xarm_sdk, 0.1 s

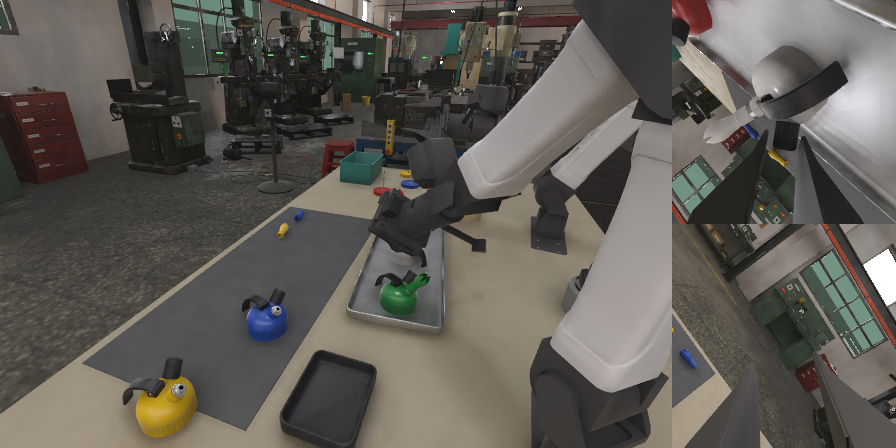R 394 -186 255, 92 38 6, 10 -37 92, 47. L 332 9 50, 66 -46 -59, 1 80 -60, 26. Camera 178 583 363, 41 -81 -43, -89 -46 1
right.set_servo_cartesian([393.8, -185.8, 255.1, 86.5, -22.2, 113.9])
right.set_gripper_position(532)
left.set_servo_cartesian([332.2, 9.4, 50.2, -134.7, 32.2, -152.6])
left.set_gripper_position(294)

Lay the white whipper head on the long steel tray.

right.set_servo_cartesian([408.7, -181.6, 245.3, 90.0, -17.3, 112.3])
right.set_gripper_position(749)
left.set_servo_cartesian([332.2, 9.5, 50.3, -134.7, 32.3, -152.7])
left.set_gripper_position(378)
